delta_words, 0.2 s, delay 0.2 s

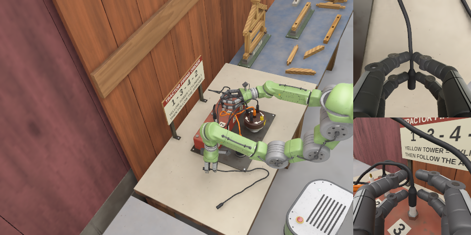R 47 1256 1252, -98 1 -18, -18 0 98, 11, tips 18 -15 146, 18 13 146, -18 16 146, -18 -15 146. L -51 1357 901, -7 99 -11, -18 -12 -98, 0, tips 18 7 148, 18 -10 148, -18 -12 146, -18 12 146. Base. Camera 1423, -12 73 68, 99 16 0

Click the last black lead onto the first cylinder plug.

R down 2 tipaway 0 open 10t500495501i500506501m500503501r500496501 L left 1 up 23 away 8 tipnear 5 cw 5 tipleft 3 close 1t500469480i500543469m500538476r500461474 B500500500
